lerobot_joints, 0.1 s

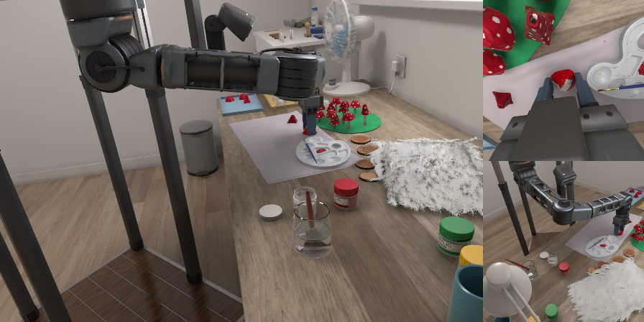R joints -30 81 -96 91 81 -85 78, 475 556 23, 0 0 -100, 70 -72 0, 45. Torso joints 227. Camera 1074 -456 469, -61 67 -42, 77 63 -11
{"j1.pos": -30.2, "j2.pos": 80.7, "j3.pos": -95.6, "j4.pos": 90.7, "j5.pos": 80.7, "j6.pos": -84.5, "j7.pos": 77.6, "grip.pos": 48, "t1.pos": 227.5}

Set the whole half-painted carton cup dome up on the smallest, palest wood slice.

{"j1.pos": -30.0, "j2.pos": 81.6, "j3.pos": -94.4, "j4.pos": 91.3, "j5.pos": 81.6, "j6.pos": -85.7, "j7.pos": 77.8, "grip.pos": 46, "t1.pos": 227.4}
